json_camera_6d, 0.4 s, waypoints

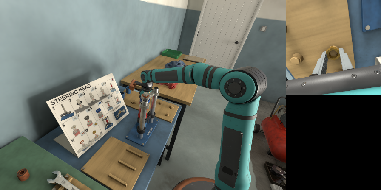R 12 65 1074, -11 84 52, -44 43 -79, 31. Camera 642, 11 -85 -52
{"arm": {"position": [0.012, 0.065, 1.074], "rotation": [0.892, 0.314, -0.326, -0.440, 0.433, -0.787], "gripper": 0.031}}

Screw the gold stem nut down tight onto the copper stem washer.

{"arm": {"position": [0.013, 0.051, 1.064], "rotation": [0.892, 0.315, -0.326, -0.440, 0.433, -0.787], "gripper": 0.000}}
